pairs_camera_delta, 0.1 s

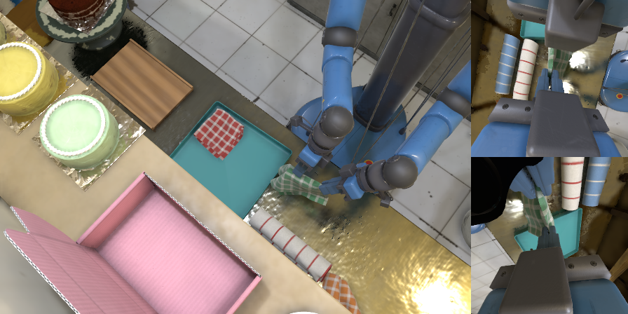R 179 38 1122, -28 54 79, -57 57 -59, 3. L 250 84 1097, -59 22 78, 57 -56 60, 9. Base. Camera 2078, -5 -33 -94

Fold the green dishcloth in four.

R: position x=+0 y=+0 z=+0 grip=+1 | L: position x=+0 y=+0 z=+0 grip=-4 | base forward=+0 left=+9 turn_left=+0.0
